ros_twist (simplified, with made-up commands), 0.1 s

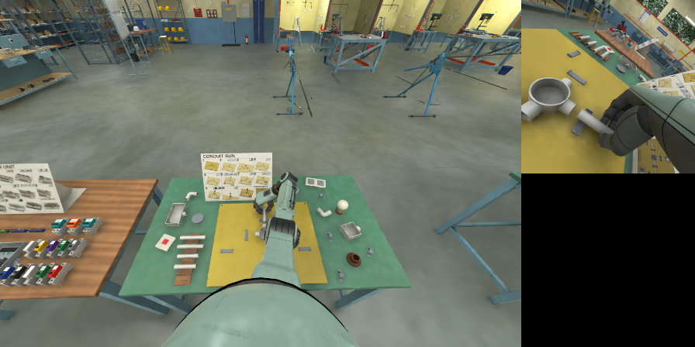R 673 -20 27, -1 0 -100, -2 100 0, 15, tips 19 38 148, 30 72 150, 8 73 150, -13 52 68. Base. Head 0 45. Camera 113 0 891, 71 0 -71, 0 -100 0

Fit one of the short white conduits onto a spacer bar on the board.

twist: {linear: {x: -0.004, y: -0.003, z: 0.000}, angular: {x: 0.00, y: 0.00, z: 0.00}}
gripper: {position: 0.000}
thumb: {thumb_x: 0.000, thumb_y: 0.000, thumb_z: 0.000}
index: {index_x: 0.000, index_y: 0.000, index_z: 0.000}
middle: {middle_x: 0.000, middle_y: 0.000, middle_z: 0.000}
ring: {ring_x: 0.000, ring_y: 0.000, ring_z: 0.000}
cmd_vel: {linear: {x: 0.000, y: 0.000}, angular: {z: 0.00}}
head: {pan: 0.00, tilt: 0.00}
